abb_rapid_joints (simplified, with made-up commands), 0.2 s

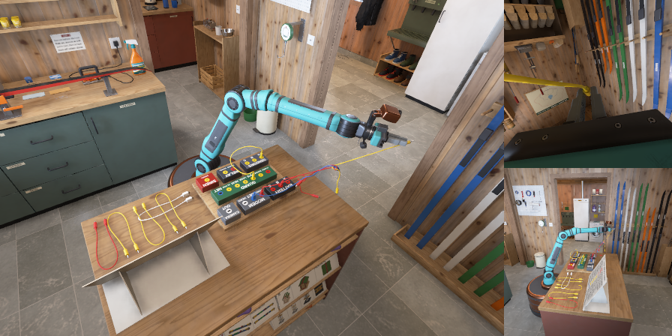R joints -46 19 71 79 8 -79, 736 756 354, 58 81 -4, -82 58 0, 12. Base. Camera 1442 -65 979, -71 20 -67, 23 97 4
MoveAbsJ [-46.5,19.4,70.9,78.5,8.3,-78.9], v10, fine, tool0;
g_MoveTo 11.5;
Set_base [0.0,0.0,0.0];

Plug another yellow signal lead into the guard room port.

MoveAbsJ [-46.7,20.3,69.2,74.9,8.3,-75.1], v80, fine, tool0;
g_MoveTo 0.0;
Set_base [0.1,0.1,0.0];
